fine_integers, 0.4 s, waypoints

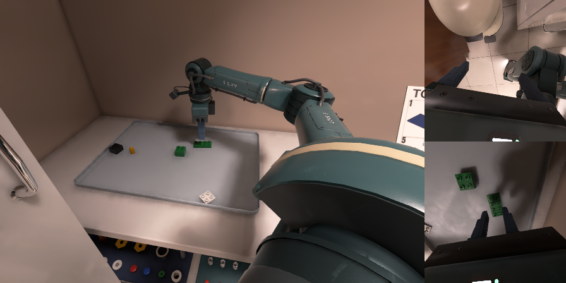R 477 -477 838, -1 0 -100, 64 -77 0, 31. L 133 283 528, 0 13 -99, 13 -98 -13, 110. Base. Head -50 36. Camera 86 -67 1209, 52 -62 -58, -77 -64 0
47696,-47719,83810,-29547,-10672,137,3053,13318,28284,52818,-30043,-1980,-66,11000,0,0,0,-8716,6234

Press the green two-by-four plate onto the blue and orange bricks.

47698,-47811,80287,-29503,-10801,134,3053,13320,28284,52818,-30042,-1980,-67,11000,4,0,0,-8701,6241
